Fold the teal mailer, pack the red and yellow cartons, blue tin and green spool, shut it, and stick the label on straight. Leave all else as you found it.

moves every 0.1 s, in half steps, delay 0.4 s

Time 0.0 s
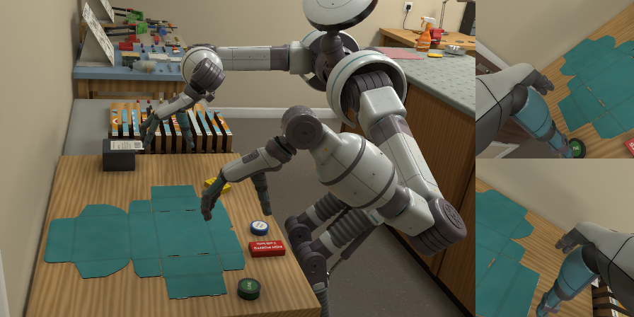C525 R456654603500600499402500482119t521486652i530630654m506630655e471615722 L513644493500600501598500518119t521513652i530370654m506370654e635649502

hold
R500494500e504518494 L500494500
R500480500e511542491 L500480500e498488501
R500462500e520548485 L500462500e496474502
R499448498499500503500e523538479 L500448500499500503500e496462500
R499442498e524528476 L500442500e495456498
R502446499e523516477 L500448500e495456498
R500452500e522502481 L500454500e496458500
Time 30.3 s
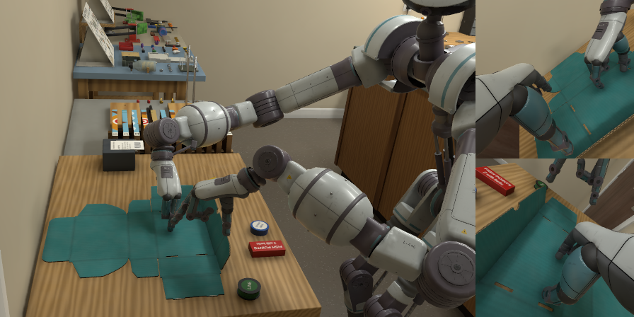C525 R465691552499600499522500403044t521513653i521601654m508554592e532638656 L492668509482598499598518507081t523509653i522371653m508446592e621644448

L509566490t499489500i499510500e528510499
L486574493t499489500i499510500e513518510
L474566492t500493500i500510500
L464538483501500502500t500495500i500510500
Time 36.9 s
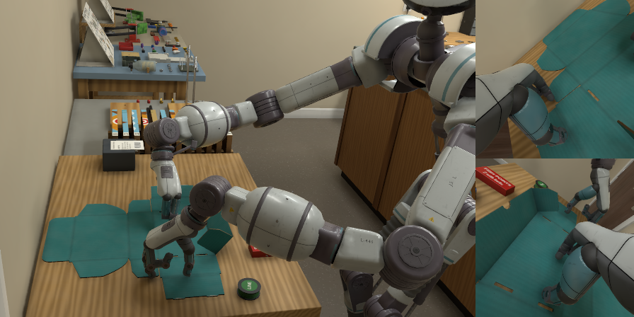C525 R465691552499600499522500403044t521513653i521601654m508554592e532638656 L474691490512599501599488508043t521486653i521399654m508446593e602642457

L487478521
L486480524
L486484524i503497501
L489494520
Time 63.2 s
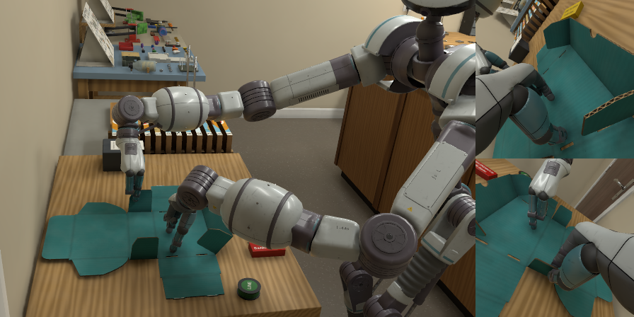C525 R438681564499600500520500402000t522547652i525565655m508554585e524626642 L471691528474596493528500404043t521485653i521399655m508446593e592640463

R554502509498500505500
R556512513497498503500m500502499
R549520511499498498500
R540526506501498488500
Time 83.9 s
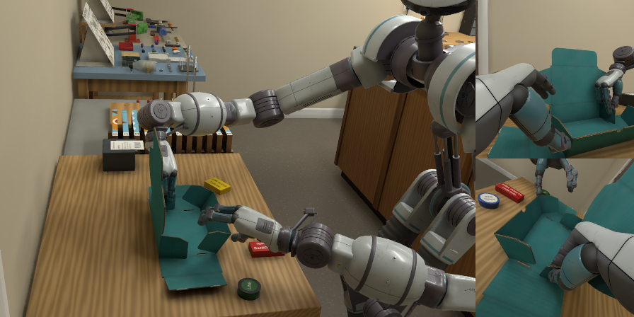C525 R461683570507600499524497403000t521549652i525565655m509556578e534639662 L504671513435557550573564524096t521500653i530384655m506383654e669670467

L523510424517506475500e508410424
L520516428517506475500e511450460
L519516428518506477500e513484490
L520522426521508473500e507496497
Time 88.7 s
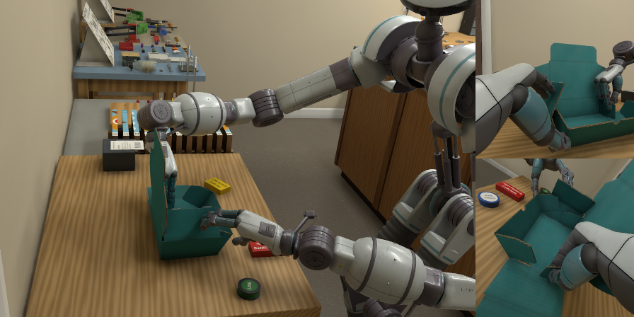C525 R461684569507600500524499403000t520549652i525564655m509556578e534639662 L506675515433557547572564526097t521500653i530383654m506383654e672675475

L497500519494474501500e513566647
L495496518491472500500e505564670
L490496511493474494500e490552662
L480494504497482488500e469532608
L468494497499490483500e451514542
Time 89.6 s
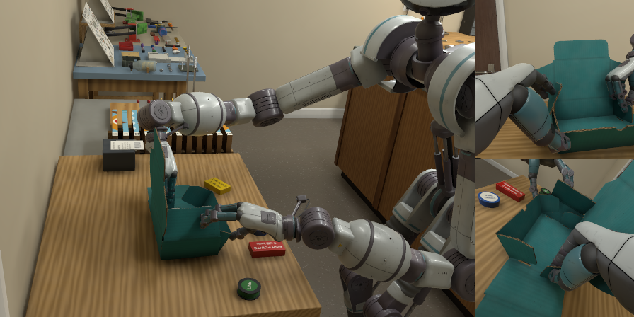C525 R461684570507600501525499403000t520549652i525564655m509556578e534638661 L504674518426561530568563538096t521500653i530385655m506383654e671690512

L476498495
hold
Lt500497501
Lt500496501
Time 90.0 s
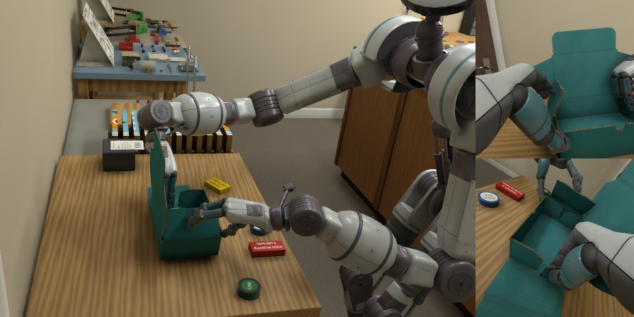C525 R461684570507600501524499403000t520549652i525564655m509556578e534638662 L497673516434570528574554539097t521502653i530384654m506383654e660690511

L496504502499502498500
L491506509491510491500
L487506515482518484500t501496500
L485506515476522480500
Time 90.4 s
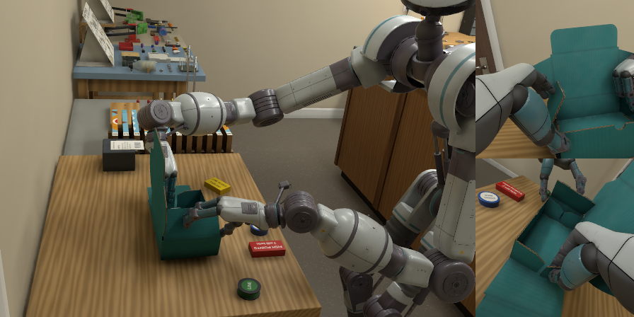C525 R461684569507600500524499403000t520549652i525564655m509556578e534638662 L494673516437572528576552538098t521502653i530383654m506383654e656690510

L486510517475520478500i501501500
L485510515474516476500i501501501
L486512517472514475500i501502501
L485514515471514474500
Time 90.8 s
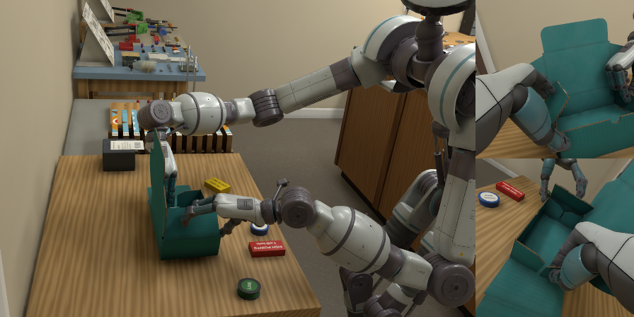C525 R461684570507600501524499403000t520549652i525564655m509556578e534638661 L494673517443577527581550530097t521501653i530383654m506383654e652688503

R502518499 L489516514473514475500t500498501
R502516499 L499514507477518477500
R504514500 L511510504481524482500
R504512498 L523504497486532489500t499499500
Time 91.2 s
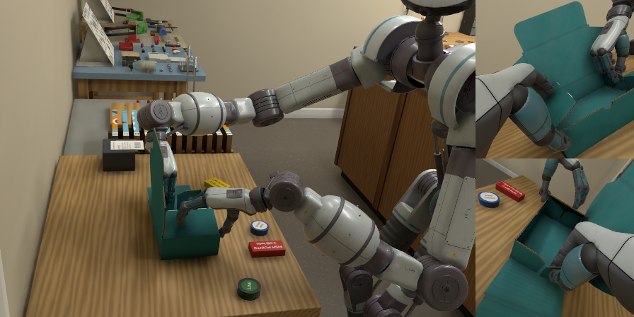C525 R461684569507600501524499403000t520549652i525564655m509556578e534638661 L492675521461591515592538510096t522500653i530383655m506383654e641683491

R504510498 L527500492492536492500t499498500i500501500
R504506498 L519502487496538495500t499495500i499503500m500504500
R504504498 L504504485499540498500t500492500i499505500m500505500
R502502499 L495504483502540499500t500504499i500499499m500501500
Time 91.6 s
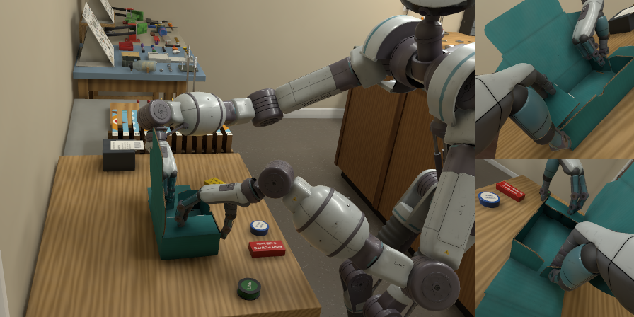C525 R461684570507600501525499403000t519549652i525564655m509556578e534638661 L493676522474597505596526492096t522499654i530384655m506381654e632677483

R500500500 L492504482502538499500m500500501
L489506481504538500500i500496500
L487508481505538502500i500499500m500500501
L486508482506538504500
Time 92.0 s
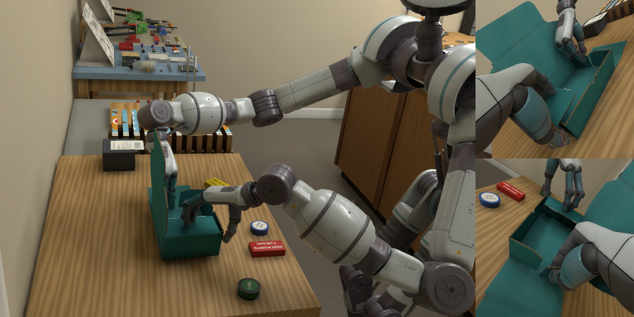C525 R462683569507600502525500403000t520548652i525564655m509556578e534638662 L497676519477597508590524465087t522493654i530387655m506384654e633669470

L482510484509536505500
L480510485510536507500
L478510486510536507500
L476510486510536507500
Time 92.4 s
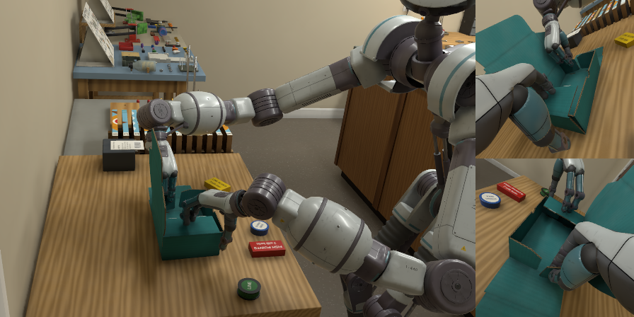C525 R462683569507600502525500403000t520548652i525564655m509556578e533638661 L495677516479596516577526442096t521500653i530383654m506384655e630661461

L478510490507532506500
L487506495503520503500
hold
Lm500500499
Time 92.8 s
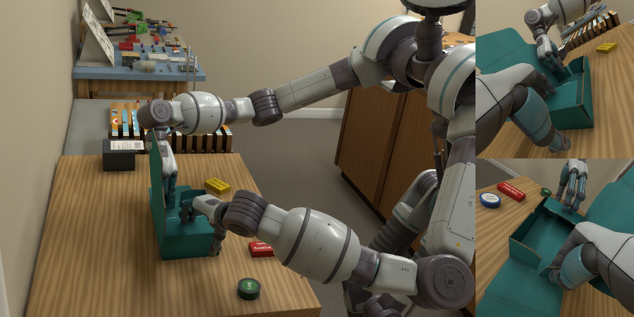C525 R462683569507600502525500403000t520548652i525564655m509556578e533638661 L491678514479594527557535426096t521500653i530384654m506384655e624658459

hold
L497504499502502499500t500496500i500503500m500502499
L490506498508514503500t500493500i500506500m500506500
L484506498514526507500i500506500
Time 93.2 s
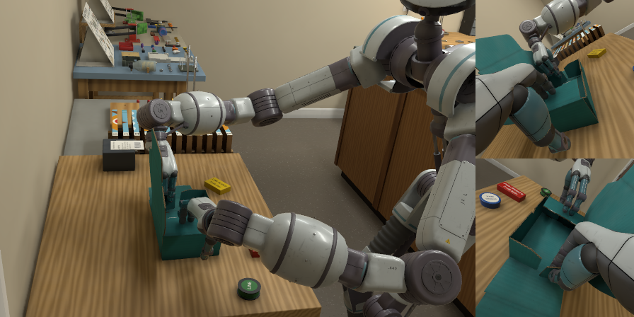C525 R462683570507600502525500403000t520548652i525564655m509556578e533638661 L489678513480592533547538420096t521500653i530384654m506384655e618657461

L481506502516532506500t500494500i500506500m500506501
L482506504515528504500t500494500i500506500m500505500
L488502507508516503500t500494500i500506500m500505500
L494500507t500495500i500506500m500505500
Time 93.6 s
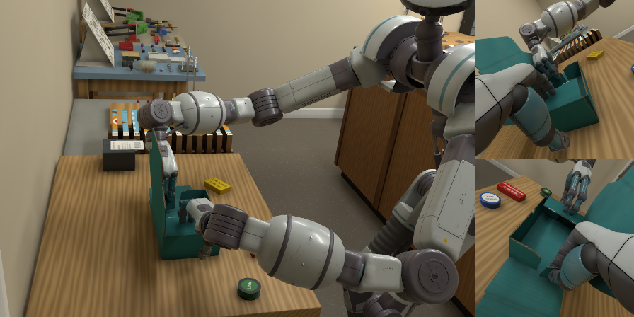C525 R462683570507600502525500403000t520548652i525564655m509556578e533638661 L488679513481591538541542419088t522496653i530388654m506386654e616657462

L499498507t500495500i500506500m500505500
L498498505499500498500t500495500i500506500m500505500
L496498506t500496500i500505500m500505500
L497498508t500496500i500505500m500505500
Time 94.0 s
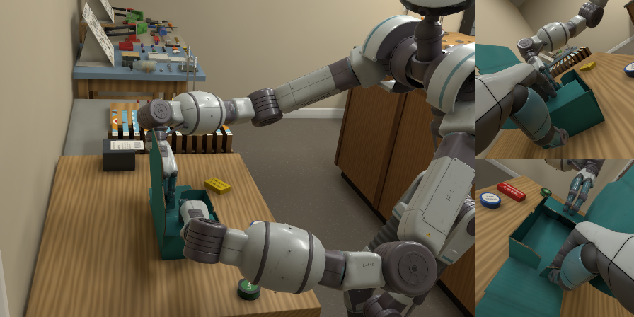C525 R462683570507600502525500403000t520548652i525564655m509556578e533638661 L485679514484586548526551418076t522490653i530394654m506392654e607656468

L497500508t500496500i500505500m500505500
L497502508497500499500i500505500m500504500
L497504508493500499500t500496500i500504500m500504500
L495508509490500498500i500504500m500504500
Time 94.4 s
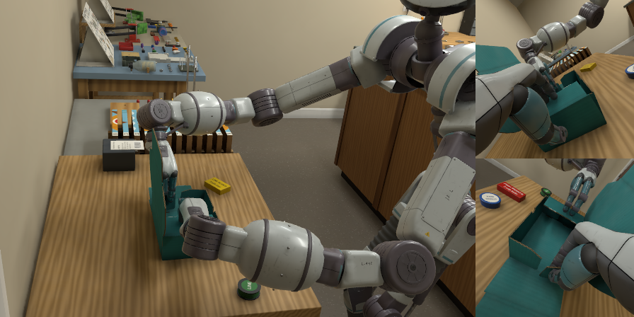C525 R462683569507600502525500403000t520548652i525564655m509556578e533638661 L485678516485586548526550418063t522483653i530401654m506398654e606656468

L495512509488500497500t500497500i500499500m500504500
L495516509484500494500t500501500m500499500
L497524508476500491500t500495500i500503500m500500501
L498530505469500490500
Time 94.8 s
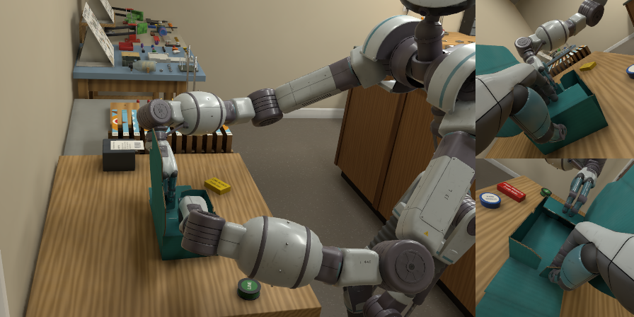C525 R462683569507600502525500403000t520548652i525564655m509556578e533638661 L484678517485588546526548416054t522479653i530407654m505404654e605656468

L499530503465500489500
L499528503465500489500t500495500i500503500m500503500
R500502500 L498528501467500490500t500496500i500504500
L499524498472500491500t500496500m500503500
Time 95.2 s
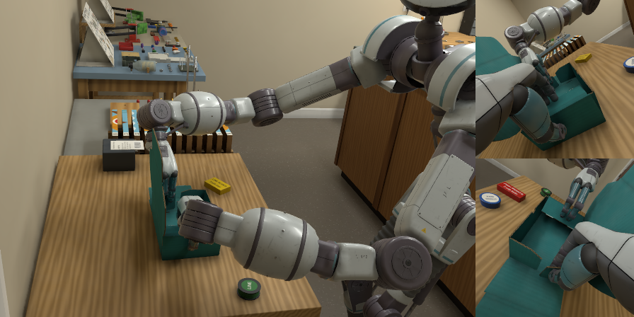C525 R462683569507600502525500403000t520548652i525564655m509556578e533638661 L484680518489593536528538412053t522479653i530407654m506404654e603653467

L500516496480500494500t500496499i500505499m500503499
L502510495488500497500t500496499m500503499
L502510495493500499500
L502508495495500498500i500502500
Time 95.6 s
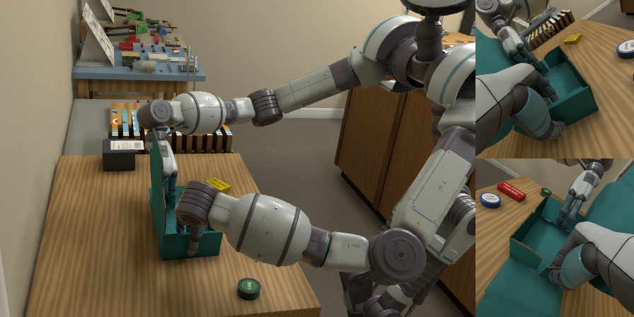C525 R462683570507600502525500403000t520548652i525564655m509556578e533638661 L484687517497599510530510405043t522473653i530411654m506408655e599649466

L501508493493500499500m500501500
L501506493493500499500t500499500i500502500
L502506495499500498500i500503500m500501500
L501504497502500499500t500499500m500501500
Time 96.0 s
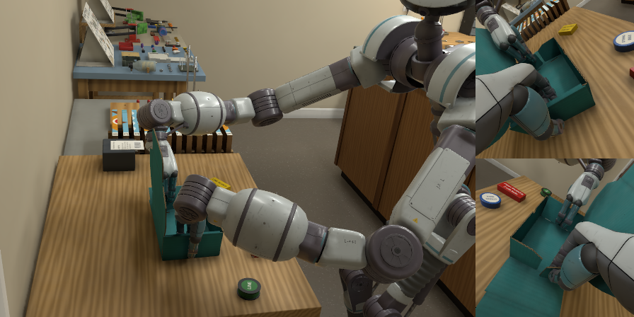C525 R462683570507600502525500403000t520548652i525564655m509556578e533638662 L484689516500600501530501405036t522469652i530414653m506411654e597647465

Lt500499500
Lt500497500i500503500m500502500
R500500500 Lt500496500i500503500
Lt500496499i500505499m500502500
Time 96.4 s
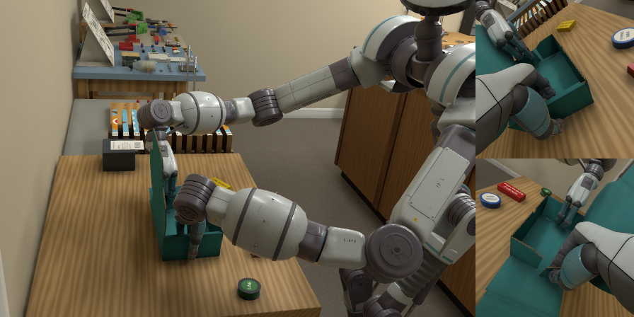C525 R462683570507600502525500403000t519548652i525564655m509556578e533638662 L485690515501600499530499405035t522468652i530415654m506412654e596647465

L501500497t500495499i500505499m500503500
L501500497505500502500t500494499i500506499m500503500
L500500496511500504500t500494499m500503500
L502500495511500504500t500492499i500506499m500503500
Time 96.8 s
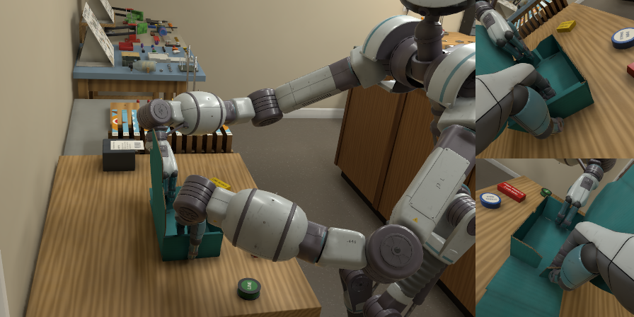C525 R462683570507600502525500403000t519548652i525564655m509556578e533638662 L485690515501600499530499405030t522465652i530417654m506414654e597647465

L500500496511500504500t500491499i500507499m500503500
L501500497511500504500t501491498i500507498m500503499
L501500497510500502500t501489497i500509498m500504499
L501500497507500501500t501488497i500510498m500504499
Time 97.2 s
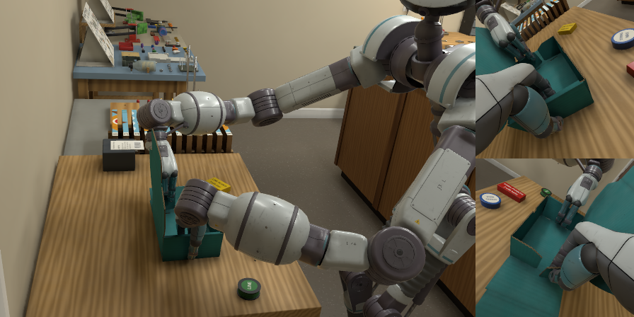C525 R462683569507600502525500403000t519548652i525564655m509556578e533638662 L485690514499600504530504405024t522463652i530420654m506417654e598648465

L500500500i500511497
Lt501486496i500512497m500504499
Lt501485496m500505499
Lt501484495i499512496
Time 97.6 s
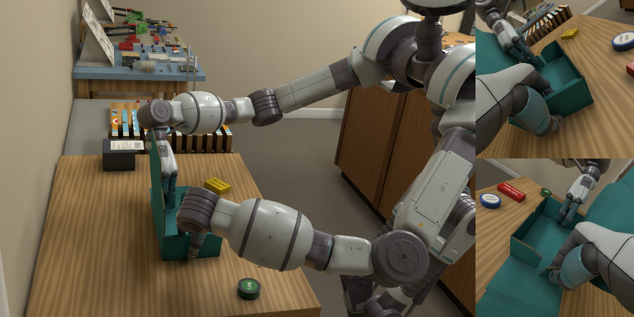C525 R462683570507600502525500403000t519548652i525564655m509556578e533638662 L485690514497599510530510405020t522461652i530421654m506419653e600649465

Lt501483495i499513496
Lt501482494i499513496m501504499
hold
Lt502481494i500513496m500504499
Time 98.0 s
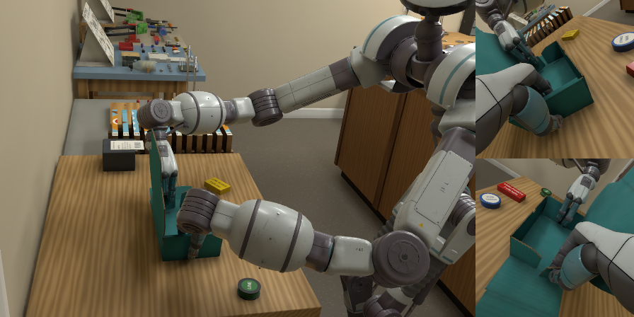C525 R462683570507600502525500403000t519548652i525564655m509556578e533638662 L485690514496599511530512405017t522460652i530424654m506422653e600650465

Lt502480494i500513496m500504499
Lt502479493i500514495m500504499
Lt502479493i499515495m500505499
Lt502479493i499514495m500505499
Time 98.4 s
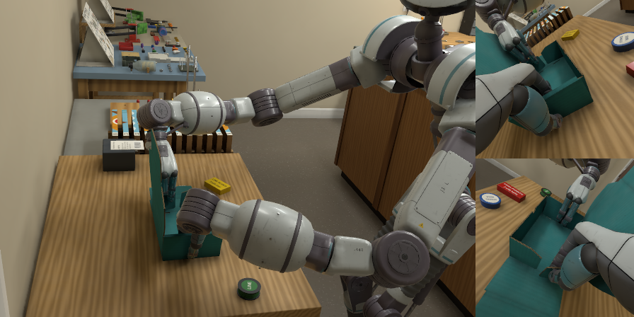C525 R462683570507600502525500403000t519548652i525564655m509556578e533638662 L485690514496599511530512405013t522458652i529426654m506424653e600650465

Lt502479492i500514495m500505498
Lt502477491i500516494m500506498
L498500501t502476491i500517494m500507498
L499500498t502476490
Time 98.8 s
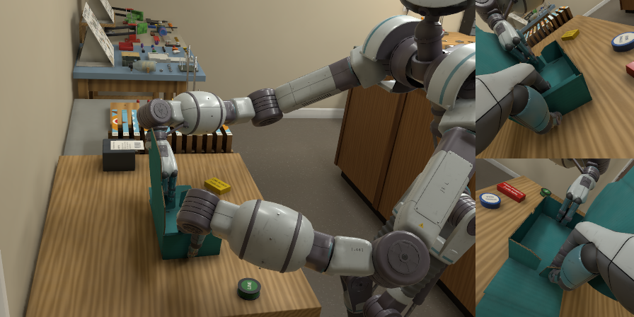C525 R462683570507600502525500403000t520548652i525564655m509556578e533638662 L485690514496599511530512405005t522453651i529430653m506428653e601650465

L498500496
hold
L499500498
L499500498
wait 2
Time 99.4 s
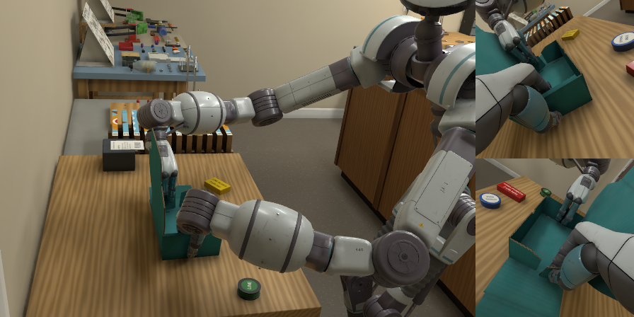C525 R462683570507600502525500403000t520548652i525564655m509556578e533638662 L485690513496599511530512405004t522453652i531430654m506429653e600649465

hold
hold
hold
hold
Lm501507496
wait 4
L503498501
hold
hold
hold
Lt502479492i498515494
Lt501486495i499511496m500504498
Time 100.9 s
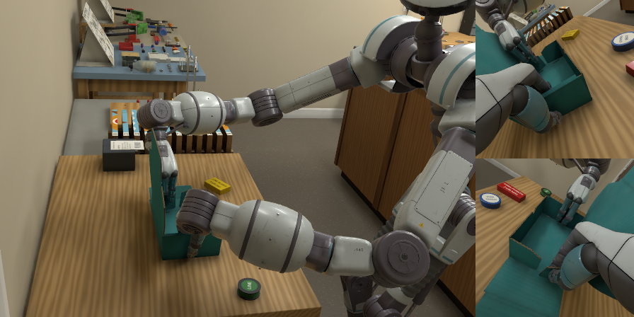C525 R462683570507600502525500403000t520548652i525564655m509556578e533638662 L485690513496599511530512405004t523453652i531430654m506428653e600649465

Lt501490497i499508497m500503499
Lt500493498i500506498m500502499
Lt500495498i500505498m500501499
Lt500496499i500503499
Lt500497499
Lt500498500i500502499m500501500
Lm500500501
hold
L500500500497500499500t500496499m500501500
Rt507527489i506472487 L499504503487500495500t500494498i500504499m500502499
L498506505474500492500i500505499
L498508505475500493500
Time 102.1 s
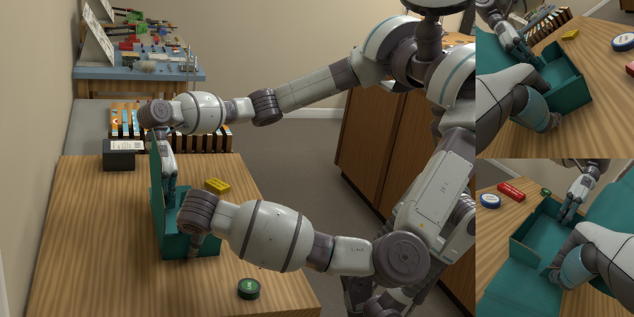C525 R462683570507600502525500403000t520548652i525564655m509556578e533638662 L485690513496599511530512405007t522456653i530429654m506428653e601649465

L499508503485500496500t500494499m500502499
hold
L500506500497500499500
hold
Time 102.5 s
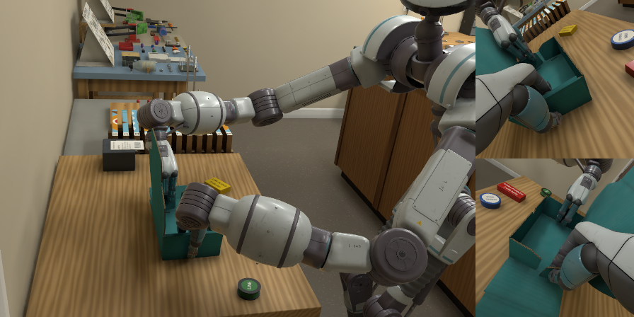C525 R462683569507600502525500403000t520548652i525564655m509556578e533638661 L485690513499600502530502405006t522455652i530429654m506428653e598647465

hold
L499508498
hold
hold
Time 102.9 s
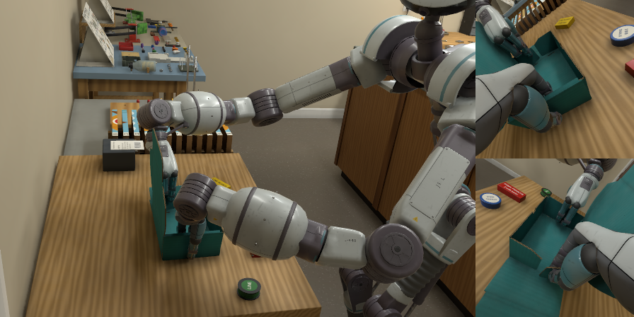C525 R462683570507600502525500403000t520548652i525564655m509556578e533638661 L485691514501600495530495405006t522455653i530429654m506428653e596646465

hold
Lt501496499i499504499
Li499503499m500501500
Lt501497499
Li500502499
Lt500497499m500501500
hold
Lt500498499m500501500
hold
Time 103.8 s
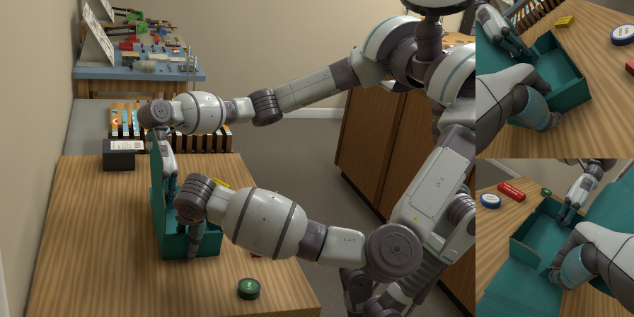C525 R462683570507600502525500403000t520548652i525564655m509556578e533638662 L485691514501600495530495405006t522455653i529429654m506428653e596646465

Li500502500m500500499
hold
Lt500495499i500504499m500501500
L500508500t501486496i500509497m500504499
L500512500t502477491i500516494m500508497
L500514500t503474489i499518492m501508496
L502516499t503474489m501508496
Li499517493
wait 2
